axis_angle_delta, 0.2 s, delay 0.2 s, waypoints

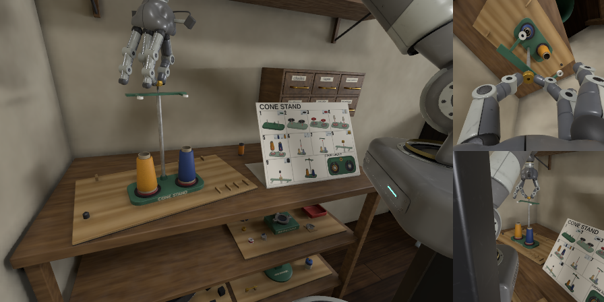R 703 -102 1125, 5 0 -100, -2 100 0, 20, tips 0 -23 176, 30 94 176, 0 20 178, -30 98 176. Base. Camera 347 447 1170, 24 -89 -38, -96 -28 5

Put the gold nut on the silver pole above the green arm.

position: 0.0 0.0 -0.6; gripper: 0.5; thumb: 0.0 0.5 -0.2; index: 0.0 0.0 0.0; middle: 0.0 -0.8 -0.2; ring: 0.0 0.0 0.0
base: 0.0 0.0 -0.1
